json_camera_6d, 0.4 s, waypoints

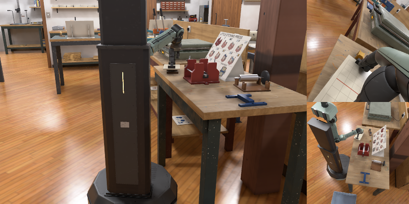R 134 -271 1924, 0 95 32, 3 -32 95, 115, tips 26 -16 146, 30 131 147, 6 131 149, -13 49 80. Base. Camera 1300, 0 -95 -32
{"arm": {"position": [0.134, -0.271, 1.924], "rotation": [-1.000, -0.010, 0.028, 0.030, -0.321, 0.947], "gripper": 0.115, "thumb": [0.026, -0.016, 0.146], "index": [0.030, 0.131, 0.147], "middle": [0.006, 0.131, 0.149], "ring": [-0.013, 0.049, 0.080]}, "base": [0.000, 0.000, 0.000]}

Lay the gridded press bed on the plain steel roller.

{"arm": {"position": [0.134, -0.285, 1.919], "rotation": [-0.999, -0.013, 0.035, 0.038, -0.318, 0.947], "gripper": 0.115, "thumb": [0.014, -0.027, 0.141], "index": [0.028, 0.137, 0.144], "middle": [0.007, 0.146, 0.145], "ring": [-0.013, 0.049, 0.079]}, "base": [0.000, 0.000, -0.001]}
